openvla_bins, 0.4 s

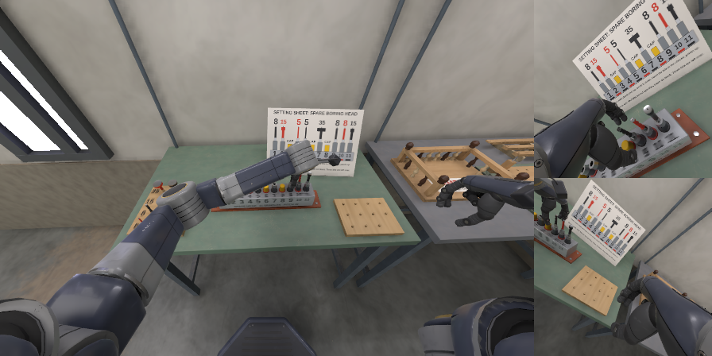R 441 79 421, -1 69 72, 0 -72 69, 36, tips 15 21 125, 24 72 126, 7 72 125, -10 40 66, -21 40 59. L 91 0 659, -1 65 76, 4 76 -65, 52, tips 15 -13 125, 24 -80 126, 7 -81 125, -10 -41 66, -22 -40 58. Base. Head 0 46. Camera 615, 0 -70 -72

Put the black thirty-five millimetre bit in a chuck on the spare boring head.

128 128 128 128 128 128 95 128 128 128 128 128 128 128 128 128 128 128 128 128 128 128 93 100 101 128 128 128 139 128 128 128 128 128 128 128 128 128 128 128 128 129 129 129 128 128 128 128 128
